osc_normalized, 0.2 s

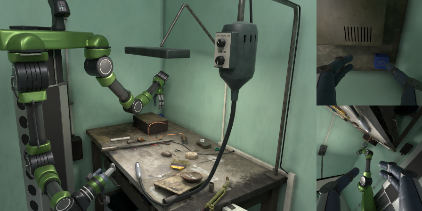R 379 -152 117, -27 96 1, -77 -21 -60, 45, tips 0 -31 145, 12 30 147, -12 31 147. L 168 816 148, 0 0 -100, -78 62 0, 74, tips 0 47 146, 12 -45 147, -12 -45 146. Base. Camera 984 -968 645, -40 88 -25, 91 42 1

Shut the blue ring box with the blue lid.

[0.000, 0.000, 0.000, 0.000, 0.000, 0.000, 0.28, 0.000, 0.000, 0.000, 0.000, 0.000, 0.000, 0.000, 0.000, 0.000, 0.001, -0.005, 0.003, 0.000, 0.000, 0.000, -0.18, 0.000, 0.000, 0.000, 0.000, 0.000, 0.000, 0.000, 0.000, 0.000, 0.000, 0.000, 0.000]
